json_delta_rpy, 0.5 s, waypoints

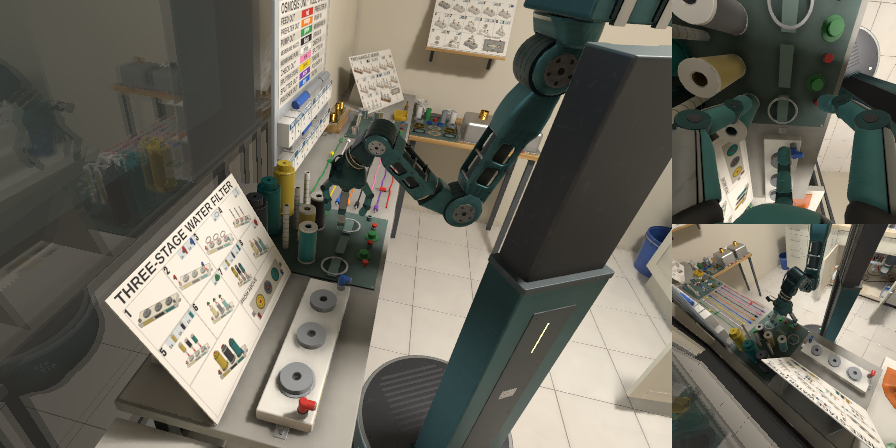R 232 331 141, 0 1 -100, -83 -55 0, 87, tips 0 -51 153, 45 26 152, -44 26 152. Base. Camera -564 664 697, 77 -30 -56, -31 -95 9

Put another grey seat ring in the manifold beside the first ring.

{"arm": {"position": {"x": 88.8, "y": -51.8, "z": -28.1}, "rotation": {"roll": -0.4, "pitch": 0.0, "yaw": -21.3}, "thumb": {"thumb_x": 0.0, "thumb_y": -0.2, "thumb_z": 0.0}, "index": {"index_x": -0.1, "index_y": -0.3, "index_z": 0.4}, "middle": {"middle_x": -0.1, "middle_y": 0.5, "middle_z": 0.0}}, "base": {"forward": 0.3, "left": 0.0, "turn_left": 0.0}}
